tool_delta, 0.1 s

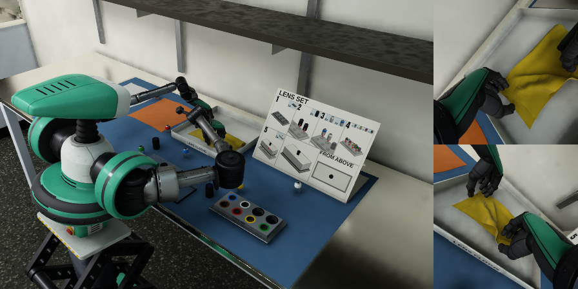R -27 869 1336, 2 100 7, 58 -7 81, 19, tips 15 30 124, 21 63 125, 4 64 125, -12 64 121, -28 66 109. L -69 881 1488, -8 98 -16, -89 -14 -44, 40, tips 15 -19 124, 21 -74 126, 4 -75 125, -13 -75 122, -28 -77 109. Base. Camera 906, 0 55 83, 100 0 0

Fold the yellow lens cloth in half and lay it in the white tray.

R497500487506500500509t500496500i500504500m500504500r500504500l500504500 L499500503499500500502t500500500i500500500m500496501r500499500l500500500
